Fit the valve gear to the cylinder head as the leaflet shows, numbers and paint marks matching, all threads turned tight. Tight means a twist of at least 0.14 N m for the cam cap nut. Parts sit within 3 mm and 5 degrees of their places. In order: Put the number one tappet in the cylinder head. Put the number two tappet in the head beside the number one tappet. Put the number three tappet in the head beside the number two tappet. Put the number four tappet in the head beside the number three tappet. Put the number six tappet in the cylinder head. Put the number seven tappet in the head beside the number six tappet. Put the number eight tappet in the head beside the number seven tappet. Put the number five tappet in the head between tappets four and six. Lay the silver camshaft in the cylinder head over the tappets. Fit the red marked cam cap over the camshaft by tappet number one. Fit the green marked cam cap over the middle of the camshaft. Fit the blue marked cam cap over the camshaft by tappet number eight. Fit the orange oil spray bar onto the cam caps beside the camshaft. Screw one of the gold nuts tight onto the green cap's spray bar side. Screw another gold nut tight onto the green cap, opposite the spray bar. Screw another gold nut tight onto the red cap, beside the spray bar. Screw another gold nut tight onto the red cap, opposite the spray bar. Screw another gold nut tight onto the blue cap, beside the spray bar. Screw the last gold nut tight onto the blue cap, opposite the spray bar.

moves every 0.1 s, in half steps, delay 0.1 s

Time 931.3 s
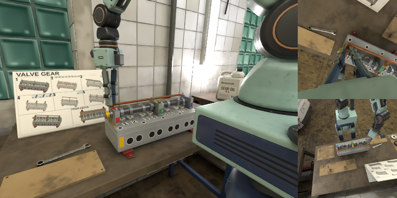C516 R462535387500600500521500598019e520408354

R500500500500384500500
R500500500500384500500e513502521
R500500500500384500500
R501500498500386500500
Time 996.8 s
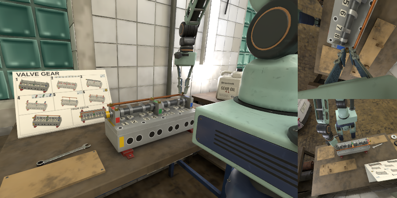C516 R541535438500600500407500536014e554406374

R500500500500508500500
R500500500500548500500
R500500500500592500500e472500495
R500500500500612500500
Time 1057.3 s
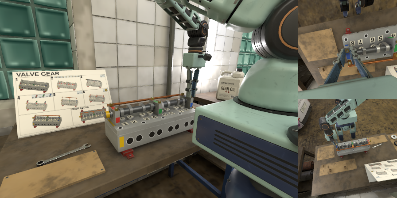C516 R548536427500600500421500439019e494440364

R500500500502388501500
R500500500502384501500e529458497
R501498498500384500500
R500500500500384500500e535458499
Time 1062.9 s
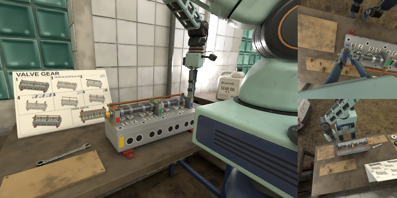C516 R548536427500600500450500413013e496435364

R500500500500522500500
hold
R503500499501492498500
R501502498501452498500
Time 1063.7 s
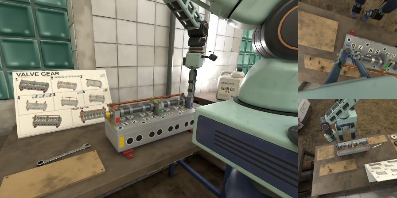C516 R548536427500600500465500406019e498433364

R500500500502384501500e536458497
R502498501502384501500
R500498500500384500500
R500500500500384500500e543462500
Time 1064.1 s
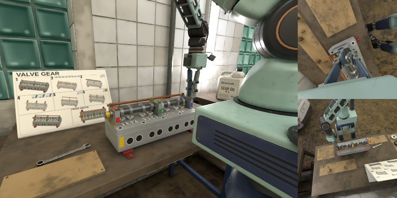C516 R548536427500600500549500413019e507423363

R500500500502386501500
R500500500502386501500
R500498500500384500500e547468502
R500498500500384500500
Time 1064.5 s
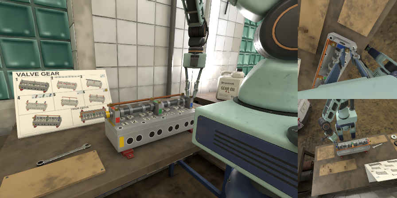C516 R548536427500600500596500471019e517415363

R500500500502384501500e544474503
R501500498502386501500
R500500500500384500500
R499498502500384500500
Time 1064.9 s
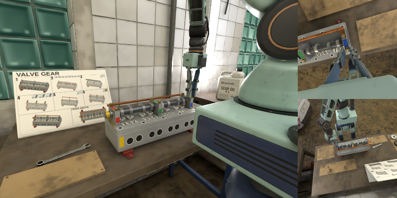C516 R548536427500600500584500555019e527409364

R500498500502386501500e538486503
R500500500502384501500
R500500500500384500500
R500500500500384500500
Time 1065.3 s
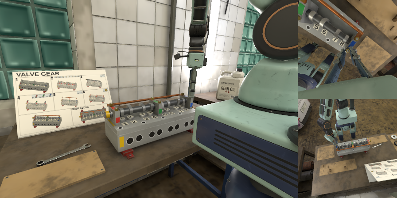C516 R548536427500600500501500600019e536405365

R501500498502386501500e530492501
R500498500502386501500
R500500500500392500481
R500500500500434500500
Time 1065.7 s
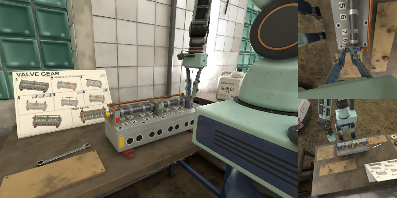C516 R548536427500600500424500565019e543403366

R500500500500478500500
R500500500500496500500
R500500500
hold
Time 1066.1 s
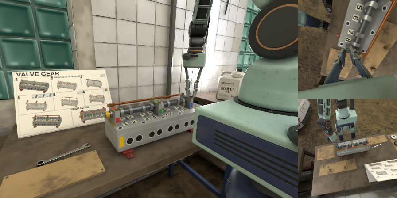C516 R548536427500600500408500539017e546403366

hold
hold
R500500500500508500500
R501500498500546500500
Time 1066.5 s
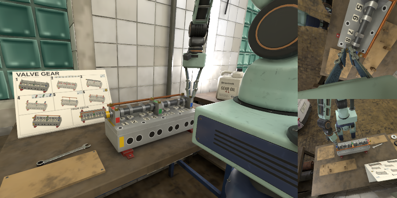C516 R548536427500600500408500539012e546403366

R501500498500588500500
R501500498498606499500e467508495
R501500498498610499500
R501500498498608499500
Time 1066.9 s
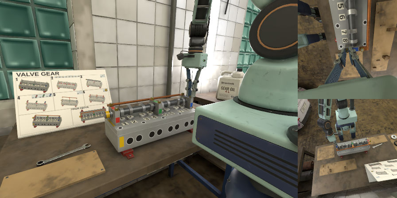C516 R548536427500600500442500581012e542404365

R501500498498608499500e462510497
R501500498498610499500
R501500498498610499500
R501500498498608499500e458518498
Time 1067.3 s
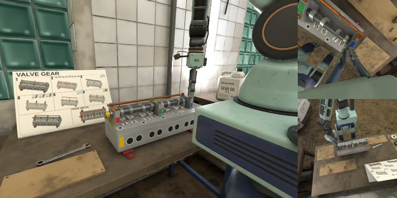C516 R548536427499600500520500598012e535406365

R501500498498610499500
R501500498498610499500
R501502498498608499500e451524497
R501502498498610499500
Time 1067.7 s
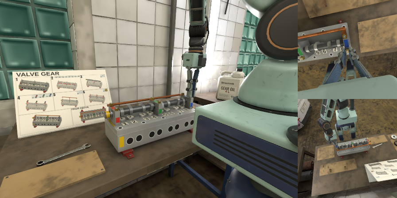C516 R548536427499600500585500553012e526409364

R501502498498608499500
R499502497498608499500e449534498
R499502497498608499500
R499502497498608499500e450540501
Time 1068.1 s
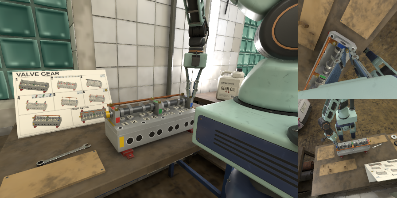C516 R548536427499600500596501473012e516415363

R499502497498606499500
R499502497498600499500
R499502497498588499500e465536501
R499502497498574499500
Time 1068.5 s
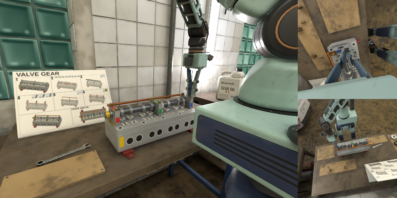C516 R548536427500600500549500413012e507423363

R499502497498562499500
R499502497497550501500e481522503
R498502499499540502500
R498502499500530500500
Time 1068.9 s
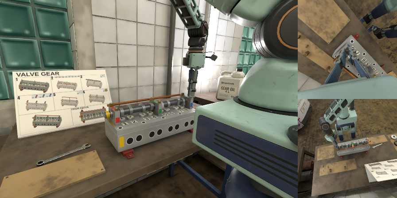C516 R548536427500600500503500400012e502429363

R498502499500522500500
R498502499498512499500
hold
hold
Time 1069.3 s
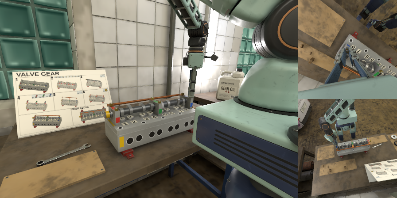C516 R548536427500600500486500401013e500430363

R501502498500502500510
R501502498500502500508
R500500500
hold
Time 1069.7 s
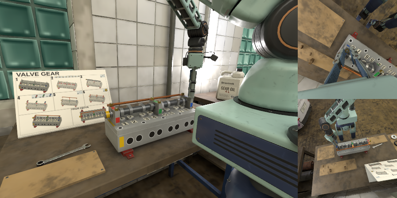C516 R548537427500600500485500401020e500431363

R500496500
R500478500500498500500
R498456499500494500540
R489434495499478502540e509470467
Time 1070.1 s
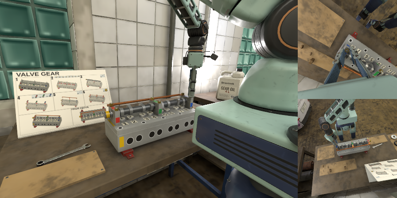C516 R548535427500600500486500401021e500430363

R478422491499460502540
R473432487500448500540
R469450485500440500537
R467462484500436500500
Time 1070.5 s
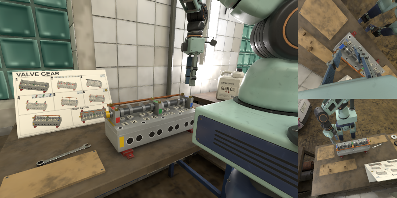C516 R545521426500600500506500400050e503421353

R467468484500436500500e522468462
R467472484500436500500e523472466
R467476486500436500500e528472468
R467474486500438500500
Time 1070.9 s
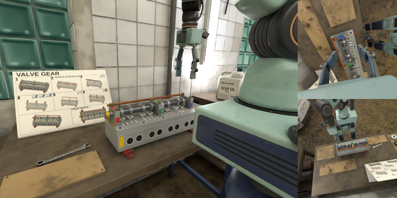C516 R538513422500600500552500415080e509414344

R467474484499438502500
R471476486497446501500
R475480488498454499500
R480486492500464500500
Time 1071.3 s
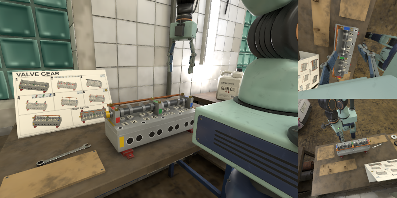C516 R530507419500600500587500451080e516407337

R487490495500474500500
R493494497500486500500
R496498498500494500500
Re496502500
